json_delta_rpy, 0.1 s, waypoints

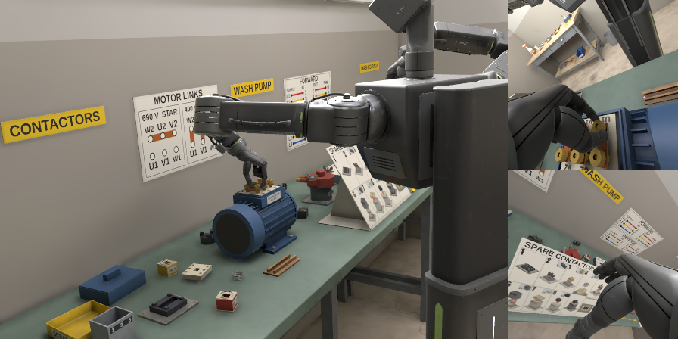R 384 -264 432, 0 0 -100, 100 0 0, 81, tips 13 -10 103, 18 89 104, 3 90 105, -11 90 102, -24 88 86. L 480 213 199, 1 0 -100, 57 82 0, 7, tips 15 -26 104, 14 -54 106, 5 -38 53, -8 -35 47, -18 -35 43. Base. Camera -792 933 599, 85 -48 -23, -50 -86 -7

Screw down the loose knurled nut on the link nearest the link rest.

{"right": {"position": {"x": -0.3, "y": 0.4, "z": 0.2}, "rotation": {"roll": 0.0, "pitch": -0.1, "yaw": 0.0}}, "left": {"position": {"x": 0.6, "y": 0.1, "z": 4.0}, "rotation": {"roll": 0.2, "pitch": 0.2, "yaw": 0.4}, "grip": 0.10, "thumb": {"thumb_x": -0.1, "thumb_y": 1.3, "thumb_z": -0.1}, "index": {"index_x": 0.8, "index_y": -0.1, "index_z": -0.2}, "middle": {"middle_x": 0.0, "middle_y": -0.1, "middle_z": 0.0}, "ring": {"ring_x": -0.4, "ring_y": -0.5, "ring_z": -0.1}, "little": {"little_x": 0.9, "little_y": 1.7, "little_z": 1.2}}, "base": {"forward": -0.3, "left": -0.3, "turn_left": 0.0}}
